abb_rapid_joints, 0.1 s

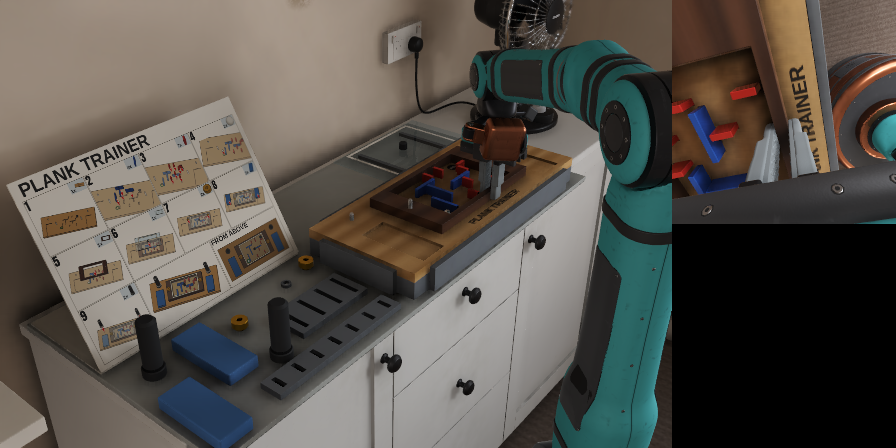R joints 16 -9 117 0 72 -131, 532 -139 80, 0 0 -100, -91 -41 0, 12. Camera -563 661 792, 79 -35 -50, -42 -91 -3
MoveAbsJ [16.4,-8.7,117.0,-0.1,71.7,-130.7], vmax, fine, tool0;
g_MoveTo 11.6;

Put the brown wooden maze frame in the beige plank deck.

MoveAbsJ [16.5,-8.8,117.0,0.1,71.6,-130.8], vmax, fine, tool0;
g_MoveTo 0.3;
